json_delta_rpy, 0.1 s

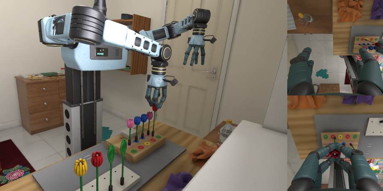R 404 41 227, 0 0 -100, 1 -100 0, 0, tips 19 -4 131, 19 6 131, -19 5 131, -19 -6 131. L 428 316 405, 0 0 -100, 0 -100 0, 112, tips 19 66 131, 19 -66 131, -19 -66 131, -19 66 131. Base. Camera 825 -554 465, -61 74 -27, 76 65 7

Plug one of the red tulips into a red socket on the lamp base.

{"right": {"position": {"x": -0.6, "y": 1.1, "z": -3.2}, "grip": 0.01}}
